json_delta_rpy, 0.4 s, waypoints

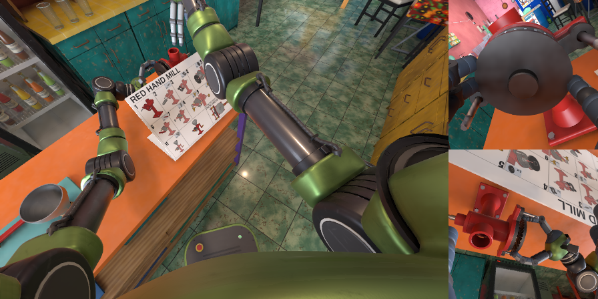R 780 -28 351, -9 9 -99, -93 35 11, 126, tips 0 -75 146, 12 74 147, -12 74 147. L 826 103 169, 66 -75 2, -57 -51 -64, 83, tips 0 50 145, 12 -50 146, -12 -49 146. Base. Camera 101 -13 673, 49 -12 -87, -23 -97 0

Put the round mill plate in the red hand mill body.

{"right": {"position": {"x": 0.1, "y": -0.7, "z": 0.0}}, "left": {"position": {"x": 1.4, "y": -2.6, "z": 0.7}, "rotation": {"roll": 21.4, "pitch": -22.8, "yaw": -4.6}, "grip": 0.54, "thumb": {"thumb_x": 0.0, "thumb_y": -23.2, "thumb_z": -1.7}, "index": {"index_x": 0.0, "index_y": 17.0, "index_z": -0.7}, "middle": {"middle_x": 0.0, "middle_y": 17.0, "middle_z": -0.7}}, "base": {"forward": 0.1, "left": -0.1, "turn_left": 0.0}}
